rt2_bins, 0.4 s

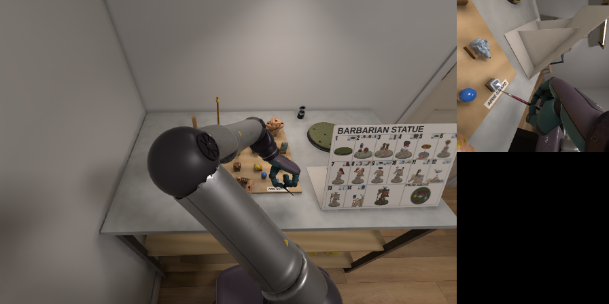R 373 -46 86, -52 0 -85, 1 -100 -1, 0, tips 18 37 106, 20 53 108, 6 44 68, -10 41 61, -21 40 55. Base. Camera 20 152 678, 66 -2 -75, -3 -100 0

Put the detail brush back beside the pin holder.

0 128 132 151 128 128 128 255 128 128 128 128 128 128 128 128 128 128 128 128 128 128 128 128 128 128
